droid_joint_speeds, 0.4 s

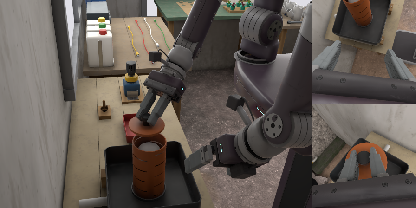R joints -23 -9 68 94 144 29 19, 447 43 270, 57 54 -62, 69 -72 0, 27. L joints 39 15 18 131 63 43 -4, 338 240 267, 31 -52 -79, -95 -12 -29, 94. Torso joints 824. Base. Camera 548 732 729, -15 -84 -51, -99 16 2

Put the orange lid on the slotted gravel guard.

[-0.05, 0.11, 0.08, -0.11, 0.04, 0.07, -0.09, 0.78, 0.00, 0.00, 0.00, 0.00, 0.00, 0.00, 0.00, 0.00, 0.000, 0.000, 0.000, 0.000]
